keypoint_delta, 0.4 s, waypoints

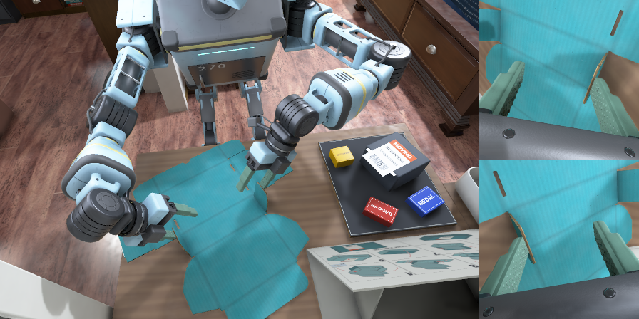R -177 608 274, 48 83 28, 72 -55 43, 70. L -6 609 374, -47 83 -29, 72 55 42, 71. Base. Camera 708, -5 80 60, 100 7 0

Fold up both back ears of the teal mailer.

R518548509536483523506483504 L480548488467483482496485499 B500500500
